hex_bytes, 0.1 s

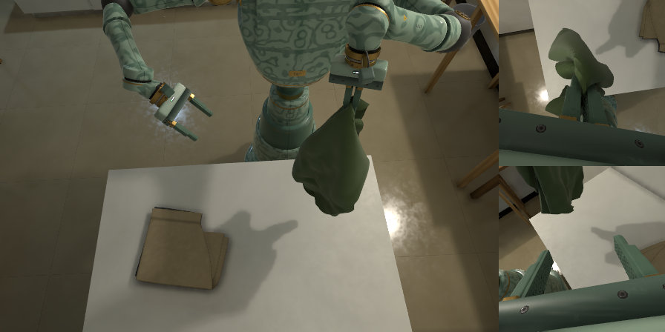R -173 806 540, 74 58 -34, -42 -1 -91, 81. L 207 651 468, -2 94 -34, -94 10 32, 5. Base. Camera 1246, -4 89 45, 100 4 0

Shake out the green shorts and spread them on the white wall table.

7FA7E68257EB82B7F343D7F57FB7FC7F17E38DDFFF800800800
